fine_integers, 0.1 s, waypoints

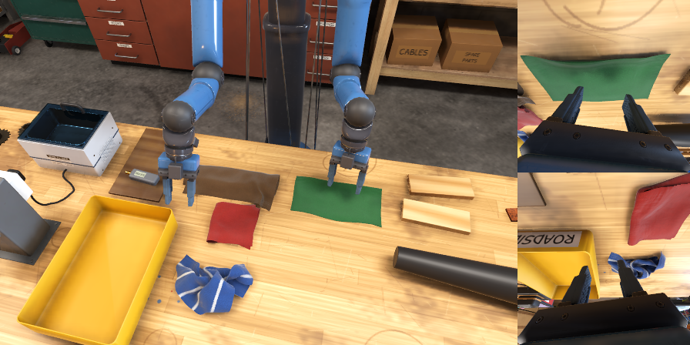R 679 -192 1012, 47 -4 -88, -8 99 -8, 48. L 526 240 946, 34 -3 -94, 28 96 7, 70. Camera 1181 131 1799, -61 -13 -78, -16 99 -4
67949,-19153,101246,-1308,26505,-868,4840,52640,24029,94583,4100,27661,248,7041

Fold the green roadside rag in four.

69766,-20909,101400,-148,26344,-674,4840,52989,23361,94561,2862,27797,43,7041
